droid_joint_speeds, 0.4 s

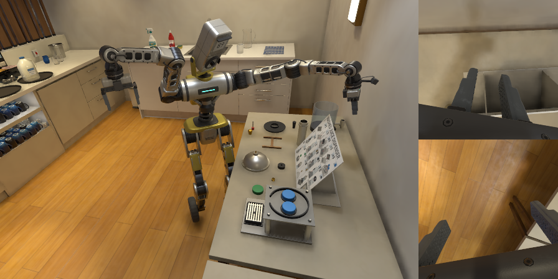R joints 142 -13 98 79 41 103 106, 345 -429 515, 0 0 -100, -10 100 0, 110. L joints 119 55 -125 32 -77 84 18, 501 639 336, 18 19 -97, 71 -71 0, 30. Torso joints 418. Base. Camera 1379 -291 941, -82 17 -55, 26 96 -8

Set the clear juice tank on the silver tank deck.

[-0.01, 0.00, 0.00, -0.01, 0.00, 0.00, 0.01, 0.00, -0.05, -0.04, 0.02, -0.10, 0.03, 0.02, -0.03, 0.73, 0.000, -0.129, 0.000, 0.007]
